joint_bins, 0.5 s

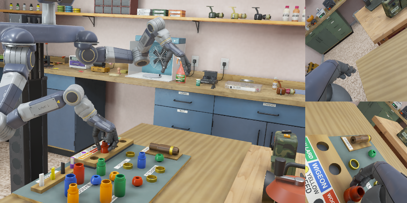R joints 58 41 -72 105 47 -76 -6, 484 -161 54, 0 2 -100, 82 57 1, 23, tips 14 26 124, 24 65 125, 6 65 125, -10 43 56, -22 41 51. L joints 48 91 -56 88 63 -98 40, 559 275 317, -1 0 -100, -99 -17 1, 96, tips 15 12 123, 21 -106 124, 4 -106 125, -13 -107 122, -28 -104 102. Torso joints 541. Base. Camera 1200 -1142 511, -46 86 -22, 88 48 6

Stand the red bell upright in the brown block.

128 128 128 129 128 127 128 100 127 118 129 129 137 129 128 137 129 128 127 131 128 127 130 128 128 128 128 128 128 128 255 128 128 128 128 128 128 128 128 128 128 128 128 128 128 128 128 128 128 128
